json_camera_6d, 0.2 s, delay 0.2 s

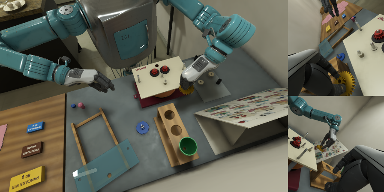R -138 -27 492, 56 47 68, 81 -16 -56, 15, tips 15 26 124, 15 68 125, 7 44 74. L 172 -40 512, 9 49 87, 85 -49 19, 5, tips 15 -31 124, 16 -59 125, 6 -44 64. Base. Camera 603, -8 -49 -87
{"right": {"position": [-0.138, -0.027, 0.492], "rotation": [0.156, -0.866, 0.475, 0.813, -0.161, -0.560], "gripper": 0.015, "thumb": [0.015, 0.026, 0.124], "index": [0.015, 0.068, 0.125], "middle": [0.007, 0.044, 0.074]}, "left": {"position": [0.172, -0.040, 0.512], "rotation": [-0.521, -0.717, 0.463, 0.849, -0.493, 0.191], "gripper": 0.005, "thumb": [0.015, -0.031, 0.124], "index": [0.016, -0.059, 0.125], "middle": [0.006, -0.044, 0.064]}, "base": [0.000, 0.000, 0.000]}

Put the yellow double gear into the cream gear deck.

{"right": {"position": [-0.137, -0.027, 0.492], "rotation": [0.157, -0.866, 0.474, 0.811, -0.160, -0.562], "gripper": 0.015, "thumb": [0.015, 0.026, 0.124], "index": [0.015, 0.067, 0.125], "middle": [0.007, 0.044, 0.074]}, "left": {"position": [0.105, -0.102, 0.522], "rotation": [-0.514, -0.724, 0.459, 0.853, -0.485, 0.191], "gripper": 0.000, "thumb": [0.016, -0.043, 0.121], "index": [0.018, -0.048, 0.121], "middle": [0.006, -0.045, 0.062]}, "base": [0.000, 0.000, 0.000]}
